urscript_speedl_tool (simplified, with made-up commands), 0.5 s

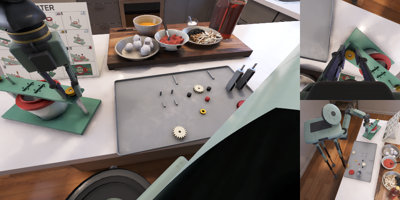R -230 272 261, 0 100 0, -90 0 -45, 27. Base. Head -40 50. Camera 422, 0 77 64, 100 0 0

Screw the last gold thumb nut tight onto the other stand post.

speedl(in_tool([-0.003, 0.008, -0.002, 0.00, 0.00, 1.52]), a=5)
rq_move(219)
set_base([0.000, 0.000, 0.000])
set_head([0.00, 0.00])
